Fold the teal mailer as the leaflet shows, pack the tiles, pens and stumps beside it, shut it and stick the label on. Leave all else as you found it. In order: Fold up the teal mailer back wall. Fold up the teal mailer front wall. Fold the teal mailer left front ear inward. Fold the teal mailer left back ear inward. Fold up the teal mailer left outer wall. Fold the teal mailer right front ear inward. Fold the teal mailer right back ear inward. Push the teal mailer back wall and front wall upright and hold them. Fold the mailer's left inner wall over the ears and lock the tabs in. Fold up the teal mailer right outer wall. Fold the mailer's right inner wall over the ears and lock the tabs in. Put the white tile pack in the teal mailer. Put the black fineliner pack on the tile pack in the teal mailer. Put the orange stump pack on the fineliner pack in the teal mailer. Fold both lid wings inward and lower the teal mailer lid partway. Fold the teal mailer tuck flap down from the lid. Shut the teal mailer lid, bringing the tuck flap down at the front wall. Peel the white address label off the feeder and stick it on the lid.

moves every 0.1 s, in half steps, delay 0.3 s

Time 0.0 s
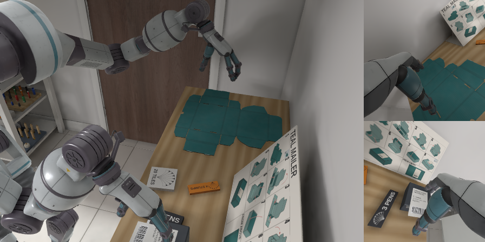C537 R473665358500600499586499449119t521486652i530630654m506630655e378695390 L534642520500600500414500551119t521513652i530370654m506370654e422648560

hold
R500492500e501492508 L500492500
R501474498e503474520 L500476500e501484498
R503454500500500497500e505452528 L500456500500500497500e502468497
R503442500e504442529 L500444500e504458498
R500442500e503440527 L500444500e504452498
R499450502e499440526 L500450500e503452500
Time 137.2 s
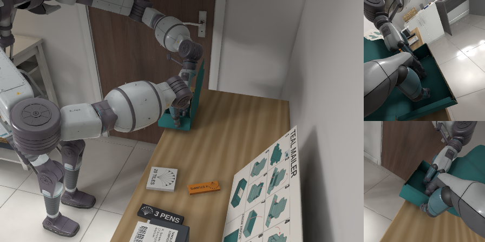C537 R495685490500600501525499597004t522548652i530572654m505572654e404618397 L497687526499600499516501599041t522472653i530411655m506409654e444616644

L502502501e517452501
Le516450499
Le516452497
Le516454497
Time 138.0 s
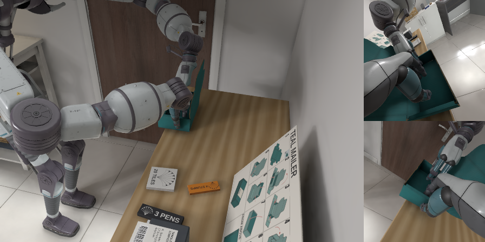C537 R495686490500600501525499597004t522548652i530572654m505572653e404619398 L497680526500600500515500599048t521476653i530408655m506408654e452594644

Le514456490
Le513456488
Le514456485
Le514456483
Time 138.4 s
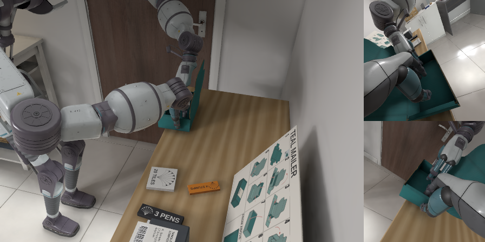C537 R495687490500600501525499597004t522548652i530572654m505572653e404619398 L497680526500600500515500599048t521476653i530408655m506408654e454586643

Le513456481
Le513454481
Le512456479
Le512458478
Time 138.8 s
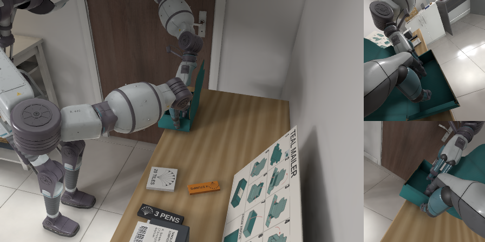C537 R495687490500600501525499597004t522548652i530572654m505572653e404619398 L497680526500600500515500599048t521476653i530408655m506408654e457577640

Le510456478
Le511462476
L499494498500500500500t500502500i500498500m500498500e507466483
R502502499 L499464498497498497500t500506500i500495500m500494500e491478513
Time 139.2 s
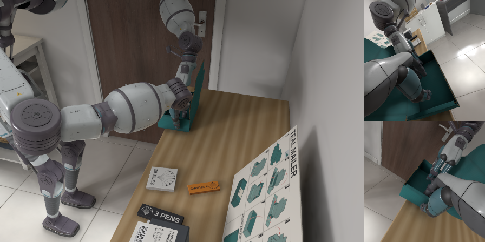C537 R495686490500600501525499597004t522548652i530572654m505572653e404618398 L497680526500600500515500599048t521476653i530408655m506408654e459568636

R500506500 L495442497490496495500t500509500i500492500m500491500e476494543
R502506499 L490446501483494491500t500510500i500490500m500490500e465512563
R508502500 L486466502475492487500i500493500e460524567
R516502497 L482486501470490484500e455540572
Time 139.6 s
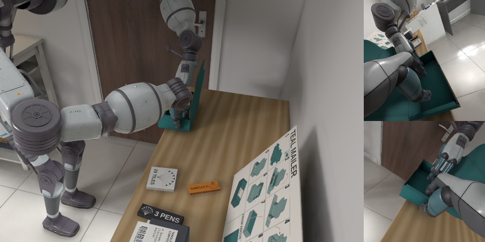C537 R495687490500600501525499597004t522548652i530572654m505572653e404619398 L497676526501600498514502599055t521480653i530404655m506404654e458561637

R525502494498502501500 L483486499467490481500
R523508493 L479498500467490481500
R525502492 L483490499467490481500
R517502495 L483496499470492484500
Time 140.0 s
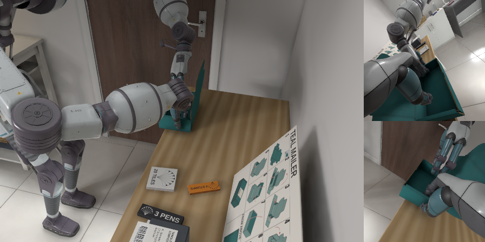C537 R498687489500600501525499597004t522548652i530572653m505573654e405619399 L495668525512597481509518598071t521488653i530396655m506396654e450567651

R511502496500502500500e506492505 L485498498474494485500
R510502497 L485498500479492486500e451568538
Rt503524490i500488496 L485498498483486484500e463542528
L481504493490484486500
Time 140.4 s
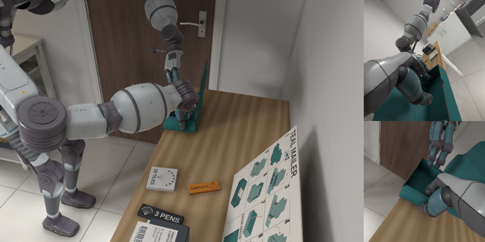C537 R501687488500600500526500597004t522548652i530572653m505573654e407619401 L491666524526589462506538592072t521488653i530396655m506396654e439583663

L482504489498484488500
L487504491505484490500e524454484
L491502492508486491500
L489504493510484493500
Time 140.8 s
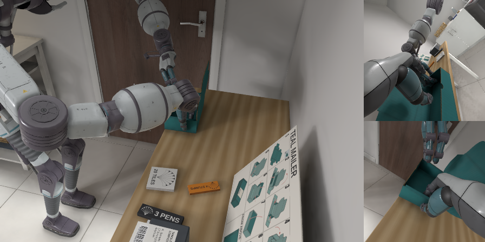C537 R502687488500600501526500596004t522548652i530572654m505573654e407618401 L489666523537582456503546589072t521488653i530396655m506396654e434587666

L484508490514478491500
L482508489519472488500e546464452
L481510487523468487500e542496452
L479514488523468487500e538526453
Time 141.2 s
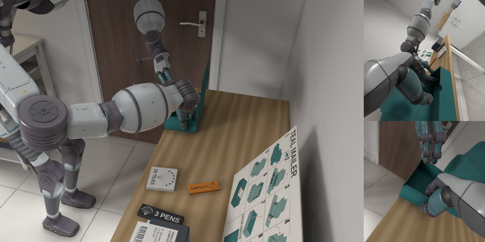C537 R502687488500600501526500596004t522548652i530572654m505573654e407618401 L487667522548581467494541591072t521488653i530396655m506396654e442575660

L479512486521468487500e542534445
L480514481521470487500
L484510469518470484500
L488514454513470481500
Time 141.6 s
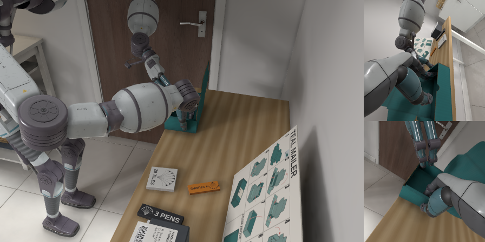C537 R502687488500600501526499596004t522548651i530572654m505573654e407618401 L483669520560580490477529593072t521488653i530396655m506396654e450578650

L491518431507472477500e561566364
L495520416503476476500e553574354
L495524416499480477500e538572365
Rt504525490 L495526430497486482500e520564394
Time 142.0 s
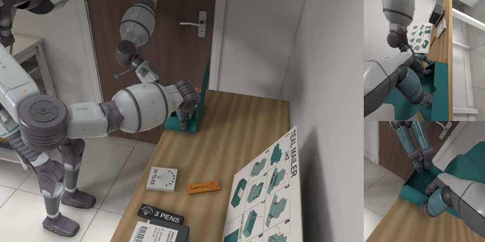C537 R502687488500600501526500596004t522548651i530572654m505573654e407618401 L481671515568572513460522589072t521488653i530396655m506396654e462587628

L497522455498492488500
L497518478
hold
L501502498
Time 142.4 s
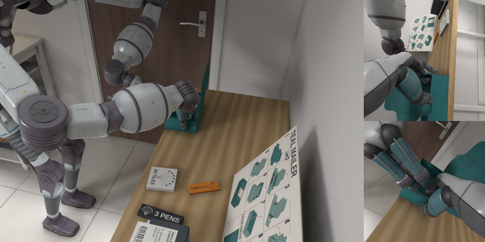C537 R502687488500600501526499596004t522549652i530572654m505573654e407618401 L481675500575563522452528583072t521488653i530396655m506396654e467600607

hold
hold
hold
L500504500498498501500
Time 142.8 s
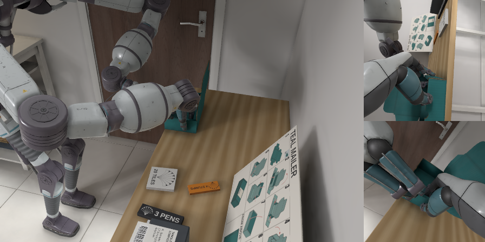C537 R502687488500600501526500596004t522549652i530572654m505573654e407618401 L480677498576561522452529583072t521488653i530396655m506396654e467601605

Rt503519492i499491497m501494498 L500506500
Rt503516494i499493498m501495499 L500510500499496502500
Rt503514495i499495498m501496499 L500510500499496502500
Rt503512496i500495499m500496499 L500512500498496501500
Rt502511497i500496499 L501510502498496501500
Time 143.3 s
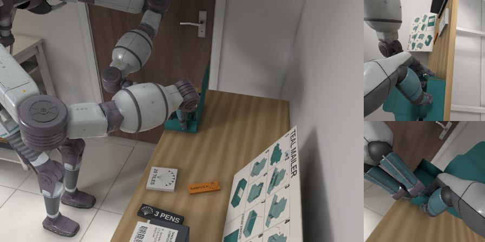C537 R502687488500600501526500596004t522548652i530572654m506574654e407618401 L480678498575562523451529582072t521488653i530396655m506396654e467602605

Rt502510497m500496499 L501506504
Rt502509497i500497499m500497499 L501502504
L501504504
Rt502508497 L501504504
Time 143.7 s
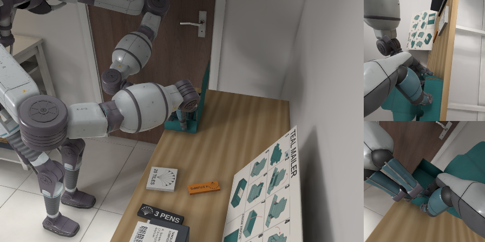C537 R502687488500600501526500596005t522548652i530573654m506574654e407618401 L480680499574563524448530580072t521488653i530396655m506396654e466604604

L501502504
L501502504
Ri500498499 L501504504
L502508501e501498498
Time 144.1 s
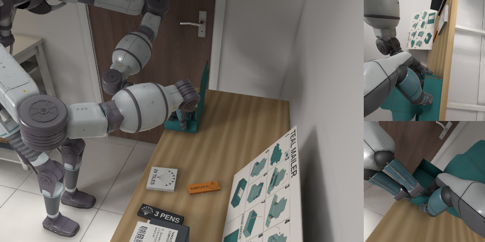C537 R502687488500600500526500596006t522548652i530573654m506574654e407618401 L480680500574563524448530580072t521488653i530396655m506396654e466604605

L502514501e501500496
L501518502
L501520502
L501524504
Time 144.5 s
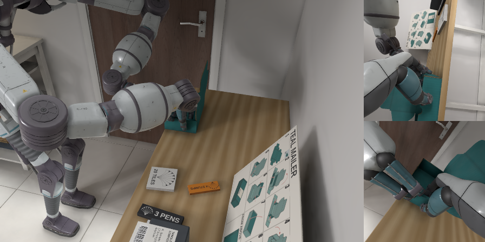C537 R502687488500600500526500596006t522548652i530573654m506574654e407618401 L481682500574563524448530580072t521488653i530396655m506396654e466604605

L501524504
L503524503
Lm503503501
Lm504504502
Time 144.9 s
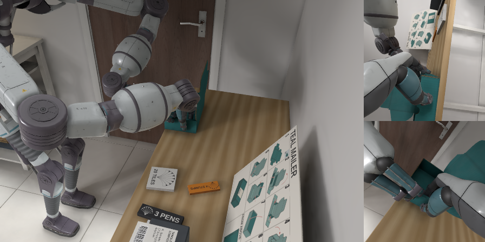C537 R502687488500600500526500596006t522548652i530574654m506574655e407618401 L480684500575562523449532580073t521488653i530396655m503393653e465606605

L505518503
Lm504505502
Lm505505502
Rt502506499
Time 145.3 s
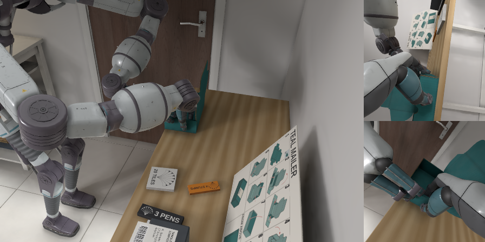C537 R502687488500600500526500596006t522548652i530574654m506574655e407618401 L480684500576561523449533580073t521488653i530396655m502393654e465607605

Rt502503499i500498500m500497499 L506522505m506506501
Rt501502500 L506526505
Rt501501500i500499500m500498499 L506532505m506506501
L504536505e501502498
Rt501501500 L504538505i500503500m507506501
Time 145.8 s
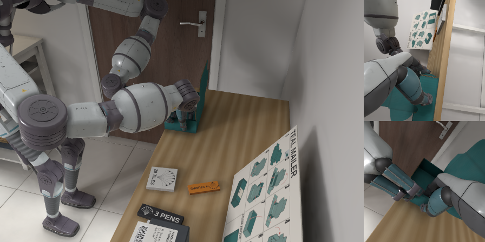C537 R502687488500600500526500596006t522547652i530574654m506574655e407618401 L480685500576561523450533580073t521488653i530394654m503395655e465607605

Rm500499500 L506538505
Li499508501m508507500
Rt501502499 Li498511501
Li497513501m508505499
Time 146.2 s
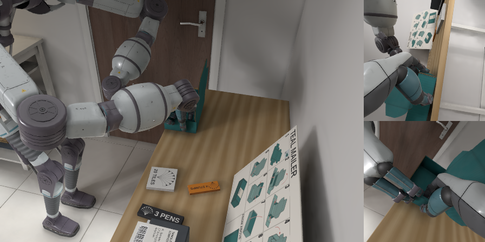C537 R502687488500600500526500596009t521544653i530573654m506573654e407618401 L480687500576561522450535579076t521488653i532388654m503396655e465609605

L505524511i497515500m509505499
Li496516500
Li496518500
Li495519500
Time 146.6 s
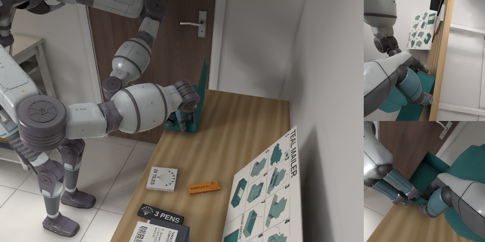C537 R502688488500600500526500596010t521543653i530573654m506573654e407618401 L480687500576561521450534579076t521488653i532388654m504396655e465609605

Li495521500
Li494522499m508505499
Li494523499
Rt500505499i500498499m500498499 L504522511509498508500i494523499m508504500
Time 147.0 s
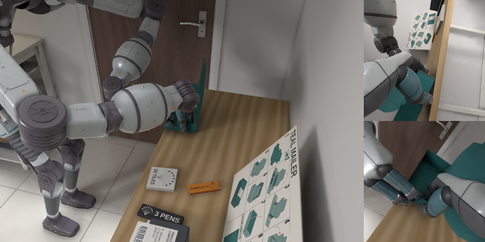C537 R502688488500600500526500596010t521543653i530573654m506573655e407618401 L481687500576562521450535579075t521488653i533389654m505396654e465609605

Rt500513497i499493498m500495498 L503520510503498510500i494523499
Rt501522493i499487496m501492497 L503516510497498509500i494524498
Rt502526490i499484494m501490496 L500512508488498510500m509502500
Rm501490495 L500508506479500513500i494523498m509500500e489502533
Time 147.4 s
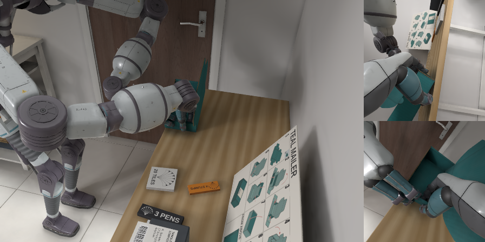C537 R502688488500600501526499596010t522543653i530573654m505574655e407618401 L481687500575562521450534579073t521488653i532392654m505398654e465609605

Ri500483493m500489495 L499504502473500515500i494523498m509499500e487502540
L498498501469500514500m508497501
Rt501523491 L496498501466502511500i493519497m508495501e480510544
L494498502463502509500m507492501
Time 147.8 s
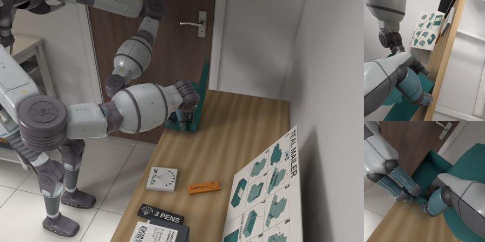C537 R502688488500600501526499596006t523547652i529573654m506573654e407618401 L481687500571570509447545572068t521488653i532397655m507402654e462610612

R503504497 L494498502463502509500i493516497m507491501
R503508497m501493497 L494498502464502511500i494514497m507490501e479514540
R503510497 L494494500465502509500i494513497m507490501
R503512497 L493488498468504506500i494512497m506488501
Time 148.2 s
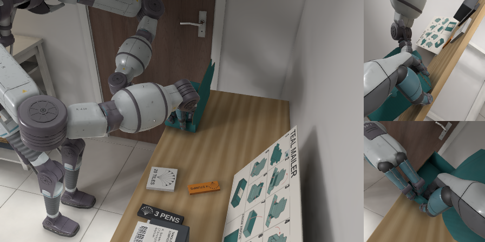C537 R502687488500600501526499596005t524547653i530573654m505570654e407618401 L481687499566575491443558558066t521488653i530401655m507402654e458613621

R501514498t498523491 L493478496472504504500i494510498m506487501
R501516498 L491466497478504503500i494509498m506486501e491494524
Rt500524491i499484494 L488458495484504501500i494507498m506485501e495486518
L486450496489504497500i494506498m507484501e499484517
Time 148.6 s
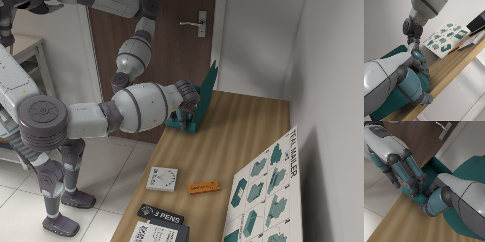C537 R502687488500600501526499596004t524547652i530572654m506570654e407618401 L481686499561575475439565544066t521488653i530402655m507401654e454616628

L489460499i494503499m507487500
L487462498i494502499m507487500
R503516497 Li495500499
Li495499499
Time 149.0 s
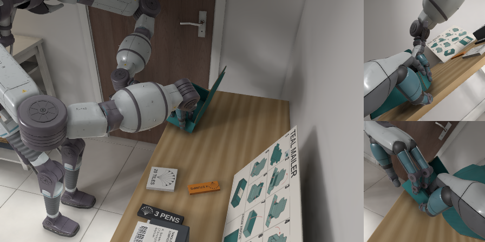C537 R502687488500600501526499596003t526547653i530572654m506568653e407618401 L481681498559575470437566540068t521488653i529403654m506396655e454614629

Li495498500m507490499
Li495498500m507491499
Li495497500m507492498
R503522497 L491482497493504492500i495497499m507493498
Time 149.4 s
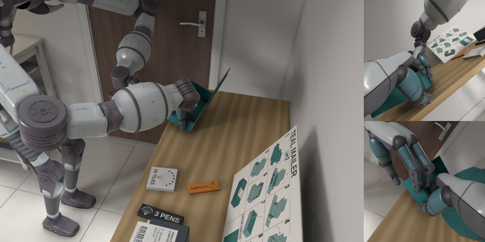C537 R502686488499600501526499596003t527547653i530572654m506568652e407618401 L480680499558576470436565540070t521488653i528401654m506393656e454613630

L493486496i496496499m507494498
R505524496 L493494496491504492500i496495499
R510524497 L491500497491504492500i496495500m507496499
R510524497 L491508497490504495500i496495500m507497499e492512502
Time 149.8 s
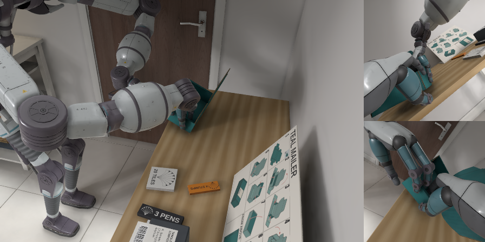C537 R502686488499600501526499596003t527547653i530572654m506568653e407618401 L480680499558576470435565539072t521488653i529400654m506392655e454613631

R512526498 L493514496490504495500i496495499m507499499e494514500
R512526498 L496518495490504495500i496496499m507502499e492516500
R512526498 L496522495491504497500m507504499e492518500
L500522494487504500500i496496500m507506500
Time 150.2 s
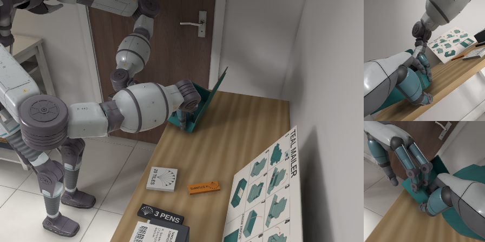C537 R503687488500600501526499596003t527547653i530572654m506568652e408618402 L480683499559574466436568536075t521488653i529397655m506388654e452615631

R508522500 L498520492484506503500m507508500
L498512492476506505500m507510501
L500508492471506509500m507512501
L501504489466506511500m507513500e485518511
